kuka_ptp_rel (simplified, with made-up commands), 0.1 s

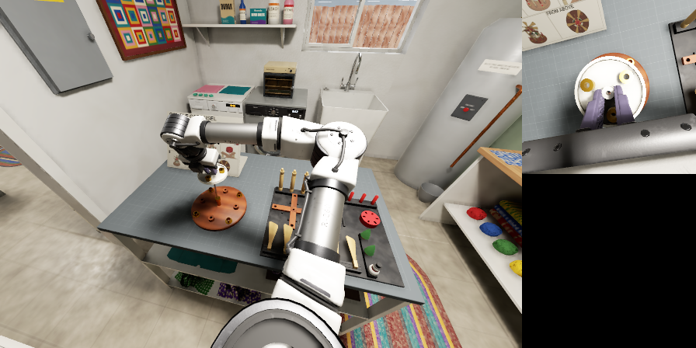R joints 17 109 -85 110 -95 89 94, 680 295 1042, 42 0 -91, 0 -100 0, 17. Torso joints 646. Base. Camera 252 18 1445, 73 16 -66, 21 -98 0

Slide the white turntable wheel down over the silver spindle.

PTP_REL {A1 -0.13, A2 -0.25, A3 -0.44, A4 0.06, A5 -0.39, A6 -0.25, A7 0.18}
GRIP(0.1)
